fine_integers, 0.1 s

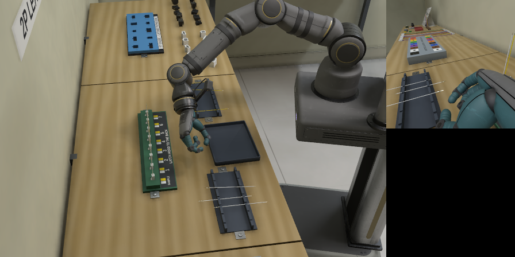R 429 356 872, -68 28 -67, 39 92 -1, 6, tips 15 26 91, 15 53 92, 6 37 62. Base. Camera 323 1222 1647, 12 -77 -63, -99 -16 0
42888,35558,87207,-4723,-22709,-1942,563,1470,2639,9073,1485,5266,9188,569,3658,6164,0,0,0

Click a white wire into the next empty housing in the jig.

38833,39065,86208,-1553,-26080,-371,594,1479,2631,9066,1492,5279,9180,568,3663,6180,-4,-10,1
